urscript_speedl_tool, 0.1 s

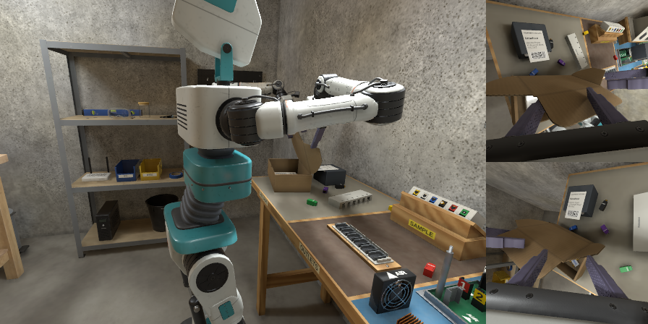R 281 166 1030, -2 81 59, 29 57 -77, 85. L 245 164 1194, 25 80 -55, 10 -59 -80, 87. Base. Camera 422, 0 26 97, 100 -2 0

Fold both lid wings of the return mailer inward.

speedl(in_tool([-0.041, -0.007, 0.024, -0.58, 0.11, -0.42]), a=5) # right
rq_move(85) # right
speedl(in_tool([-0.033, 0.010, 0.025, 0.57, 0.16, 0.41]), a=5) # left
rq_move(85) # left
set_base([0.000, 0.000, 0.00])
